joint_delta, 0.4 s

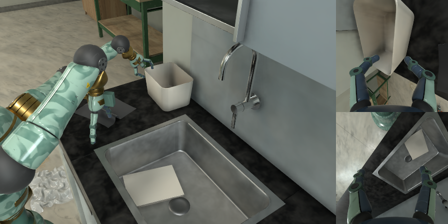R joints 127 2 -75 68 115 -115 -14, 354 59 467, 0 0 -100, 0 100 0, 83, tips 0 -50 96, 0 49 97. L joints 144 103 -106 94 63 -90 27, 313 570 335, 44 40 -81, -61 -54 -59, 39, tips 0 25 96, 0 -25 97. Torso joints 335. Camera 628 -431 912, -18 78 -60, 97 22 0

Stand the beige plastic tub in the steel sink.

L470506463481498569511501t500500500i500500500
